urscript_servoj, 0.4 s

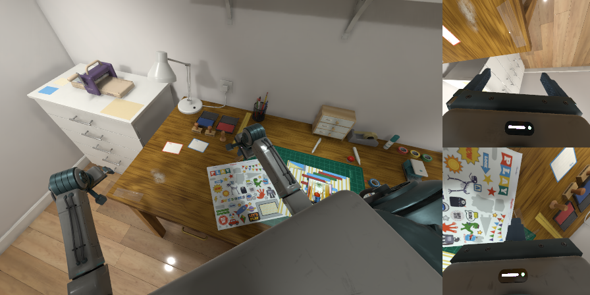R joints 10 17 95 17 -85 -90, 583 -354 123, 34 1 -94, 94 3 34, 0. L joints 17 0 94 0 -80 -157, 662 239 177, 52 0 -85, -33 92 -20, 110. Torso joints 880. Head -26 50. Camera 123 -34 836, 57 -28 -77, -43 -90 0
servoj([0.1720, 0.2961, 1.6611, 0.3046, -1.4806, -1.5765]) # right
rq_move(255) # right
servoj([0.2953, -0.0026, 1.6493, -0.0027, -1.3962, -2.7456]) # left
rq_move(0) # left
set_torso([0.880])
set_head([-0.4487, 0.8780])

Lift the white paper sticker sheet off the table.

servoj([0.1530, 0.2746, 1.5539, 0.2876, -1.3592, -1.6092]) # right
